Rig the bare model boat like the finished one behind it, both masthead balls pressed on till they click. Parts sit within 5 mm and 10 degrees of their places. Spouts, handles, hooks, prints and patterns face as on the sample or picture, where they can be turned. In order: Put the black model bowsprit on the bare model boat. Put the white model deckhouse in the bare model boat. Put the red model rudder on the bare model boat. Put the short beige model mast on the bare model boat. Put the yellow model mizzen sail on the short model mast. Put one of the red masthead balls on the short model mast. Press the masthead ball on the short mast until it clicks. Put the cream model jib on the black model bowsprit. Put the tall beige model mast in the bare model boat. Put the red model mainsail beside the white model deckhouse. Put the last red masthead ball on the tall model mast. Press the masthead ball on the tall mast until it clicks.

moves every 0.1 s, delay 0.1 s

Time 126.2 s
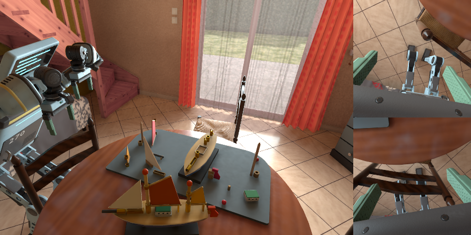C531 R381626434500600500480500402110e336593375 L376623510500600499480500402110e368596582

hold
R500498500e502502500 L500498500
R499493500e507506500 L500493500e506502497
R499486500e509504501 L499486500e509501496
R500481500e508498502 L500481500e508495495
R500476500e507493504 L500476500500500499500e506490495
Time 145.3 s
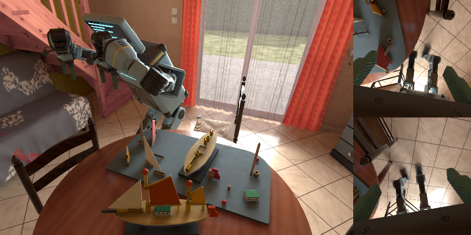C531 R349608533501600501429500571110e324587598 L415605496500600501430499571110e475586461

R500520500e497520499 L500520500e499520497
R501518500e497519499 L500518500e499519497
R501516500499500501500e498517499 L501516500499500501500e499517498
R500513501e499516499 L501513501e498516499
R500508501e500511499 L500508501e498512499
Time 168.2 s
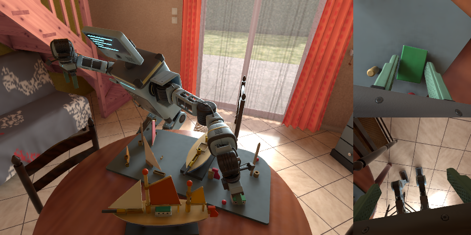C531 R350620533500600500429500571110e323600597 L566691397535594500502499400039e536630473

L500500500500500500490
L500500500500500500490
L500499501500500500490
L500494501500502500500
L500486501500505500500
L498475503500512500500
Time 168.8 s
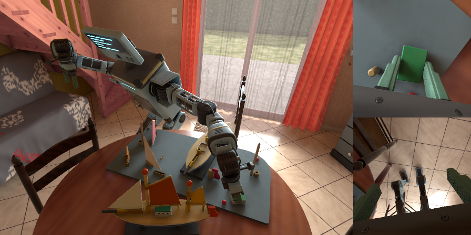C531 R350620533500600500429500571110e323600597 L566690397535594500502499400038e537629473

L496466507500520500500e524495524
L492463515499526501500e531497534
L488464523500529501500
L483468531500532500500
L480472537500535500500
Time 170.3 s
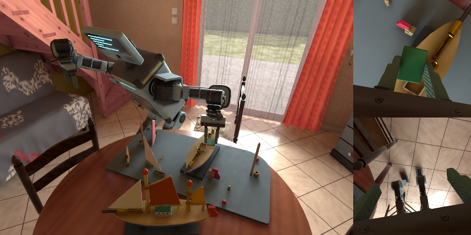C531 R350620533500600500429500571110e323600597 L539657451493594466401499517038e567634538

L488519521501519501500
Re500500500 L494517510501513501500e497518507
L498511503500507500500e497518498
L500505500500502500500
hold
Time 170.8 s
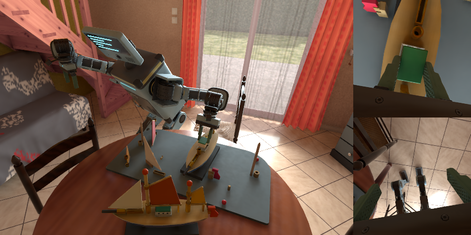C531 R350620533500600500429500571110e323600597 L534665461482594470412498547038e566643546

hold
L500503500501500499500
L500507500501500498500
L500510500501499498500e499507499
L501510500e497517497
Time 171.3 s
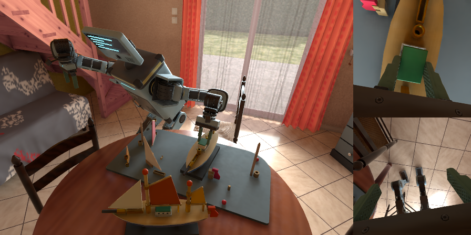C531 R350620533500600500429500571110e323600597 L534668461484594471412499547038e566643546

L500508500e495523493
L500507500e495522494
L500505500e497513497
Le499505499
hold
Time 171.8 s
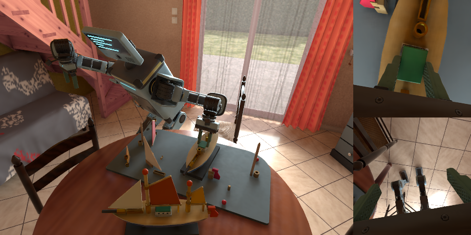C531 R350620533500600500429500571110e323600597 L534671461484594471411500546038e563653544

hold
L500501500501501500517
hold
L500501500500500499500
hold
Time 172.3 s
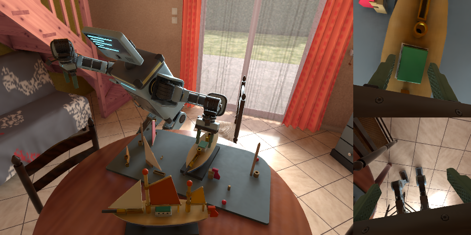C531 R350620533500600500429500571110e323600597 L534671461484594472412499547055e563653543

L501498501
L501492502
L502487503
L501484503
L500486501e502496496
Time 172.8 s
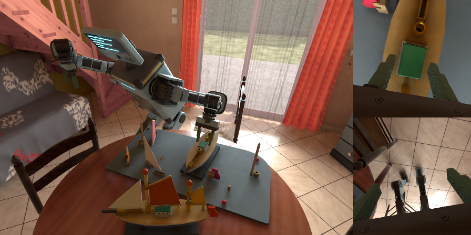C531 R350620533500600500429500571110e323600597 L534667462485595471412500547055e564651544

L500492500e500499494
hold
hold
L500500500
R500499500
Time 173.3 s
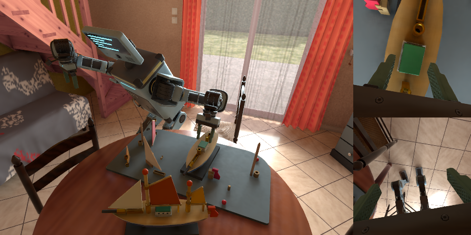C531 R350620533500600500429500571110e323600597 L534664462485595471412500547055e564650542

R500496500 L500496500e504479508
R501489501e502491500 L500490500500500501500e507456516
R501482501e503484501 L500483501e506452514
R500477500e504479501 L500478500e504458508
R500476500e504478501 L500477499e504463505
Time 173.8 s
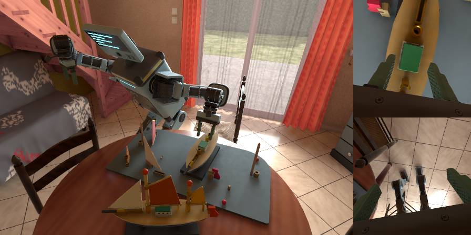C531 R350616534500600500429500571110e324596597 L534660462484594471412499547055e566636546

R500477500e503478501 L500477499e503465504
R500477500499500501500e503478502 L500477500499500500500e503465505
R500478500e503478502 L500478501e502466505
R500479500e503479502 L500479501e502467504
R500480500e503480501 L500480500e502467503
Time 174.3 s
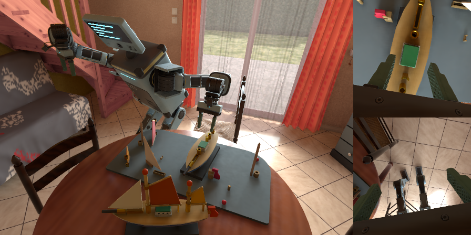C531 R350601534499600499429500571110e326583598 L534646462484594470412500547055e568617549

R500480500e503480501 L500480499e502467502
R500481500e503480502 L500481500e502467502
R500481500e503480502 L500481500e502464503
R500480500e503480502 L500480500e502460503
R500480500e504479502 L500480500e502457503
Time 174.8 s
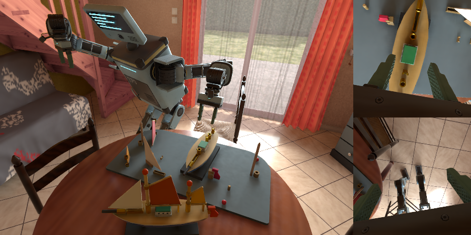C531 R350590534499600499429500571110e327572598 L534635462484594470412500547055e570598550

R500485499e503481502 L500483500e502457502
R499492499501500499500e502487502 L500489500e502465500
R499499499 L499496500501500500500e500480499
hold
hold
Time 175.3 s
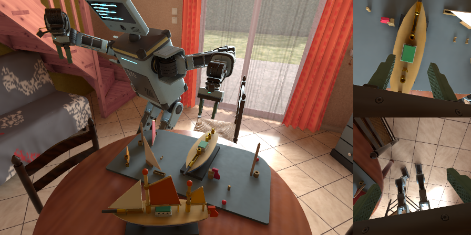C531 R350585533500600500429500571110e329564599 L534629462484594471412499547055e570579551

hold
hold
L502503496501497499479
L504508491502492499500
L506513486503487499500
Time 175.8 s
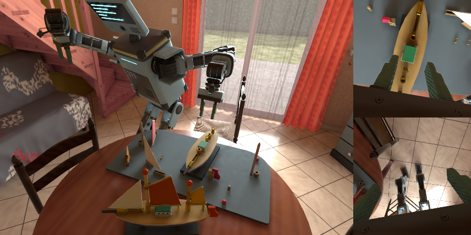C531 R350585534500600500429500571110e329565599 L535630461486595472410500544038e570579550

L508516482503482498500
L510520478505476498500
L511523475506470499500e499496461
L512525473507468500500e498500457
L512525473507467500500e496502456
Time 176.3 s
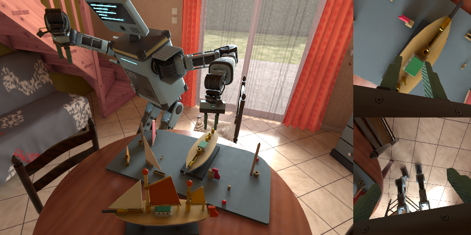C531 R350585533500600500429500571110e329565599 L539641450499597478400500502034e569575535

L511526474507466501500e494505457
L510526475507466502500e492508459
L509526476506466503500e491511462
L508527477506466504500
L507529479505467505500
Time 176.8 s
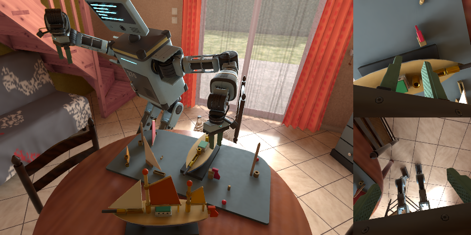C531 R350585533500600500429500571110e329565599 L544656436505600493418500443034e565578512

R500500500 L506530481504470505500
L504528485503475504500
L502525489502479503500
L501519494501485502500
L501513498500491502500
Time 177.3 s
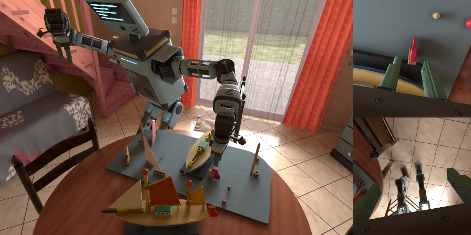C531 R350585533500600500429500571110e329565599 L546671427498600502455501411034e559585498

L501506500500496501500
hold
L499500500500500500500
hold
hold
L499505500500500501500
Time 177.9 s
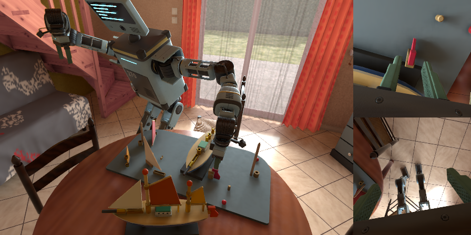C531 R350585533500600500429500571110e329565599 L546673427497600502460501408034e558586496

L498510500499499501500
L498514500499499501500
L499516501
L500514501
L500510500500500500466
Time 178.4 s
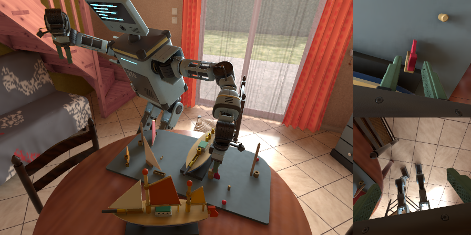C531 R350585533500600500429500571110e329565599 L546680428496600501461500408034e557587495

L500506500
hold
hold
hold
hold
L500498500
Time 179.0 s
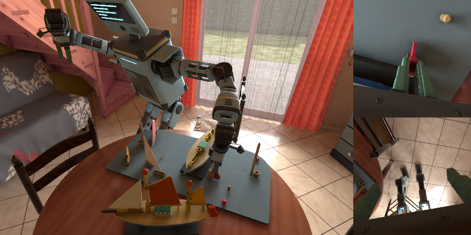C531 R350585533500600500429500571110e329565599 L546682428496600501461500408010e556588494

L500493500
L500488500
L501482500e505499508
L501477500
L501476504500498500500
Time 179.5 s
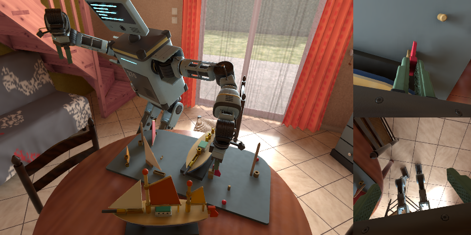C531 R350585533500600500429500571110e329565599 L546677428496600501461500408010e557587496

L501478510500495500500
L503480522500489500500
L505482533500484500500
L509483544500480499500
L512483549500476499500
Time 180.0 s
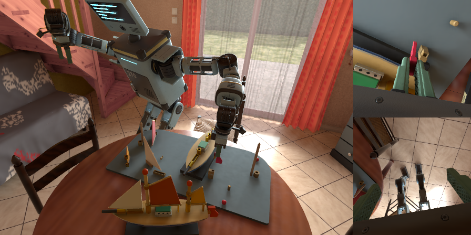C531 R350585533500600500429500571110e329565599 L548664439496600500479499402010e563581507

L517483551500474500500e509479551
L521485551501473500500e505482551
L524486550501472499500e501481550
L524487547501473499500
L516491533501481500500
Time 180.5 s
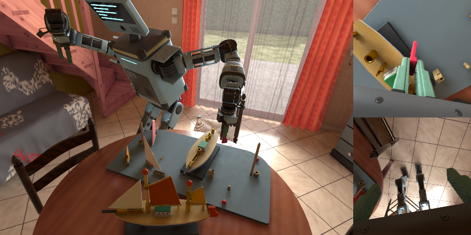C531 R350585533500600500429500571110e329565599 L560656465498600498529499404010e568569534

L508497519501490500500
L504499511501494500500
L504499510500494500500
L504498511500494500500e495489506
L503498512500495500500e489474498
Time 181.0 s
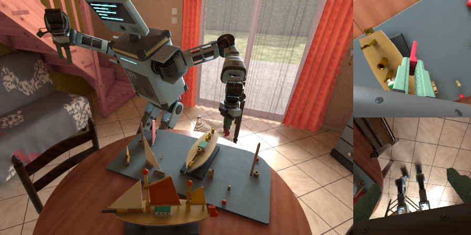C531 R350585533500600500429500571110e329565599 L565654475498600499546500411010e567565545

L502498511500495500500e479456482
L503498510500494500500e473450472
L504498511500494500500e472457470
L502499514500493500500e470462468
L499500520501490500500e465465463
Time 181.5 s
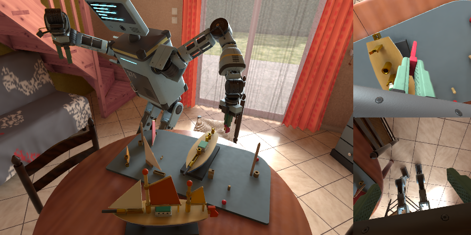C531 R350585533500600500429500571110e329565599 L567653481498600499556500417010e555544536

L496501524501488500500e465471462
L495502525500487500500e470480468
L489507528500484499500e480489480
L480514532501481499500e491496491
L477519528501481499500e500501496
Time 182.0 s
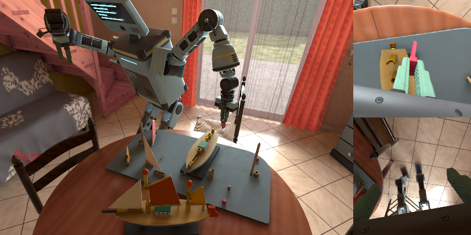C531 R350585533500600500429500571110e329565599 L565654494500600499572499431010e539531520

L480522520501484500500e507508494
L487521511500489500500e509511491
L494517504500493500500e508510491
L498509501500496500500
L499503500
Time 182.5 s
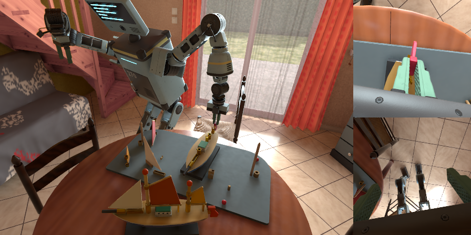C531 R350585533500600500429500571110e329565599 L557665504501600500588499452010e541535516

hold
hold
L499503498
L498506496500500501500
L499508496
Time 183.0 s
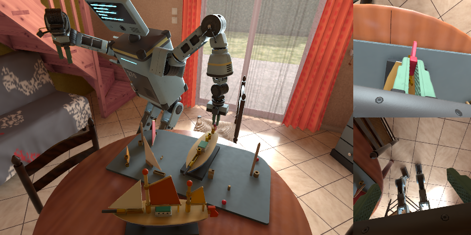C531 R350585533500600500429500571110e329565599 L556666503501600500588499453010e542536515

L500508498
L500508499
L500508500
L500509500e507508498
L500510500e507508498
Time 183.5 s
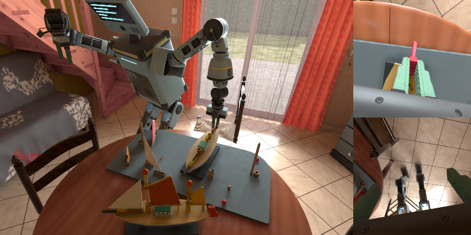C531 R350585533500600500429500571110e329565599 L556671502500600500588500453010e544539512

L500508500
L500507500
hold
hold
hold
L500500500500500500518
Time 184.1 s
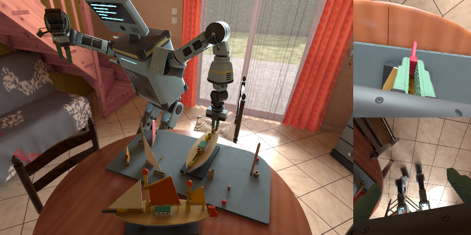C531 R350585533500600500429500571110e329565599 L556674502500600500588500453010e547543511

hold
hold
hold
L500497500
L500491500
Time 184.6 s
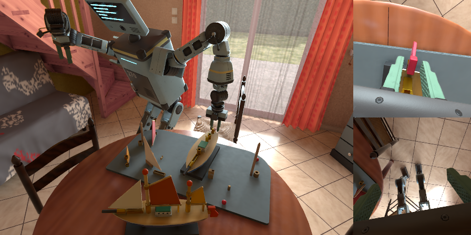C531 R350585533500600500429500571110e329565599 L556674502500600500588500453028e547543511

L502481499e495485518
L505471497500501500500e493479530
L509468489500505500507e494481533
L514472477499512501500e498490527
L513478464498518501500
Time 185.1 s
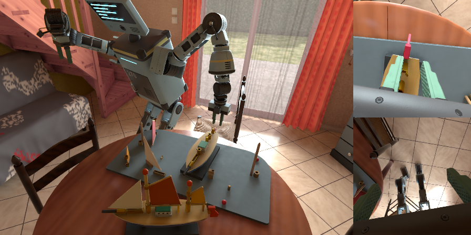C531 R350585534500600500429500571110e329565599 L559661499500600500586500448035e544535521

L507484453498522501500
L498486447499525501500
L488487444499526502500
L480487444498528503500
L474487447498529503500
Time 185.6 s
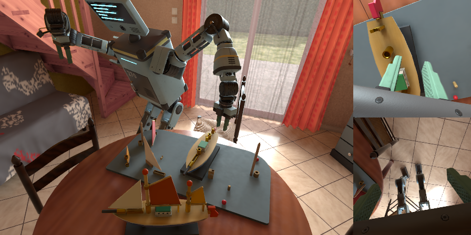C531 R350585533500600500429500571110e329565599 L557653472496600498555500417035e547537522

L467486452498529503500
L459487459498530503500
L451487467499531503500
L446488477499531503500
L443489486499531503500
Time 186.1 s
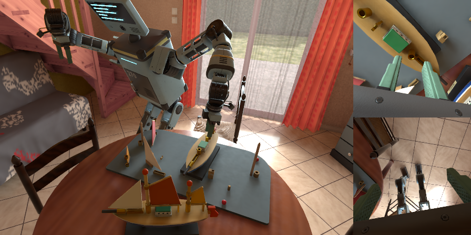C531 R350585533500600500429500571110e329565599 L534645450490599500501500400035e549544513

L441490493500531503500
L440492498501531503500
L440493502501531503500
L440493507501532503500
L441494512502531503500e493511476
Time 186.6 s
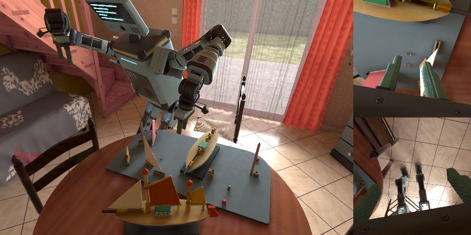C531 R350585533500600500429500571110e329565599 L502641450487599508445499416035e546548503

L442495517502530503500
L444497522502530503500
L447499528502530502500
L451501535502530502500
L456503541503529502500e482513474
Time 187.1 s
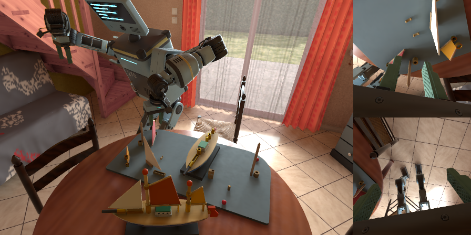C531 R350585533500600500429500571110e329565599 L475639461490598517411499455035e541556489

L461505546503528501500e476504476
L466509547502526501500e469496478
L469514546502524501500e461489479
L474519540503520501500
L481524530503515501500
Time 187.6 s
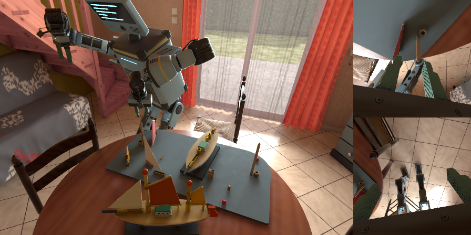C531 R350585533500600500429500571110e329565599 L455643486500597524400499504035e525557477

L488523518501509501500
L494519509
L498512503
hold
hold
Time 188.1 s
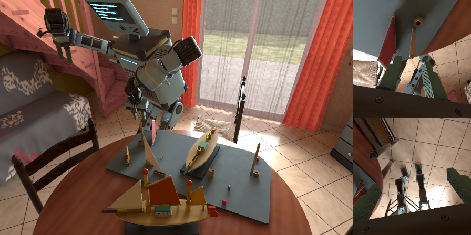C531 R350585533500600500429500571110e329565599 L450653495503597525402498519035e510555471

hold
hold
L500506500500500499500
L500512501
L500519503
L500523505
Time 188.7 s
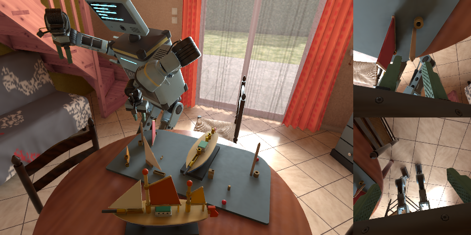C531 R350585534500600500429500571110e329565599 L450655495504597526402499519035e508556470

L501523506
L501519505
L501514504
L500510503500500500465
L500505502
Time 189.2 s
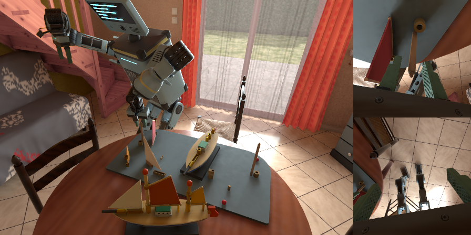C531 R350585533500600500429500571110e329565599 L450666498504597525402499519035e501560467

L500502500
hold
hold
hold
L500499500
L500494500
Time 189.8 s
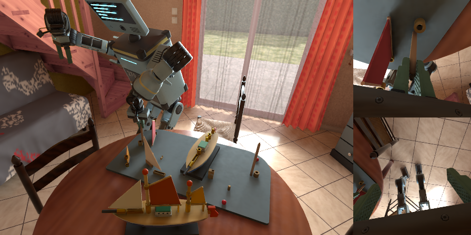C531 R350585533500600500429500571110e329565599 L450668498504597526402499519011e500560466

L500487500
L500480499
L502476498
L507475490
L514476480500498499500
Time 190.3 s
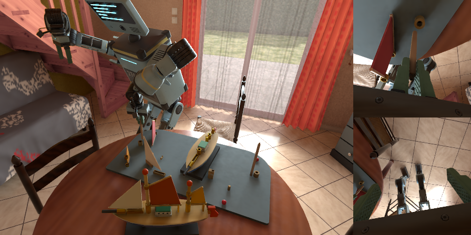C531 R350585533500600500429500571110e329565599 L451660498504597525402499519011e505557469

L525477471500497499500
L534479468500497500500
L537484475500497500500e546507525
L537489484500497499500e527485528
L538489490e519475531
